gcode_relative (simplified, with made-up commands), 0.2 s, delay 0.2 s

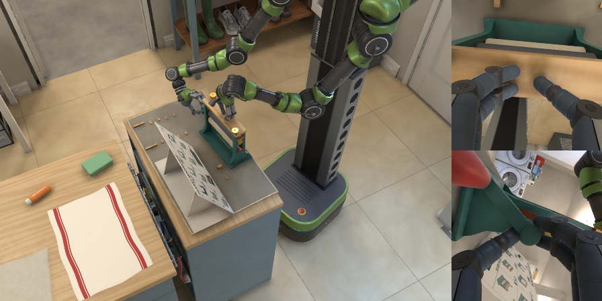R 434 -351 969, -6 100 -3, -44 -1 90, 12, tips 0 -14 144, 12 15 146, -12 15 146. L 462 -156 1105, 0 0 -100, -15 -99 0, 15, tips 0 16 145, 12 -16 147, -12 -16 147. Base. Camera 1364 842 2571, -41 -46 -79, -73 69 -2

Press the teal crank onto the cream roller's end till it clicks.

T1 G91 G1 X0.0 Y0.0 Z0.0 A0.0 B0.0 C0.0 S0.0
T1 M100 (thumb) 0.0 -0.1 1.0
T1 M100 (index) 0.0 -1.1 -1.0
T2 G91 G1 X0.0 Y0.0 Z0.0 A0.0 B0.0 C0.0 S19.9
